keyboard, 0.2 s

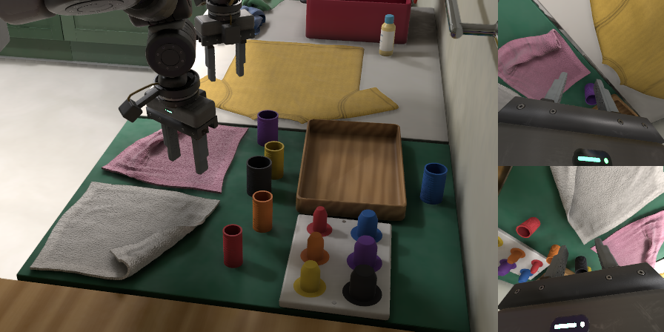R -105 583 960, 5 99 11, -77 -3 63, 51. L -52 583 1303, 0 100 0, 92 0 39, 51. Camera 716, 0 53 85, 100 1 0

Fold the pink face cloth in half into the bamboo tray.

R> a10 f16 w23 i1 q6 l1 x6 L> a6 f15 e8 x6
